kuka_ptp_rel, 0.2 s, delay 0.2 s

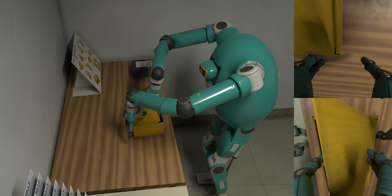R joints 84 25 -73 89 69 -84 76, 466 30 117, 17 3 -98, 98 7 18, 102, tips 0 -53 146, 12 66 145, -12 67 145. L joints 78 35 -72 64 75 -75 -43, 593 143 71, 14 0 -99, -4 100 0, 90, tips 0 54 146, 12 -53 146, -12 -53 147. Torso joints 483. Base. Camera 548 1348 1238, -4 -78 -62, -100 7 -3

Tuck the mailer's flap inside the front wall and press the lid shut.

R: PTP_REL {A1 -0.01, A2 -0.05, A3 -0.01, A4 -0.12, A5 0.01, A6 0.02, A7 -0.07}
R: GRIP(83.2)
L: PTP_REL {A1 -0.02, A2 -0.06, A3 0.00, A4 -0.15, A5 0.03, A6 0.03, A7 -0.10}
L: GRIP(90.2)
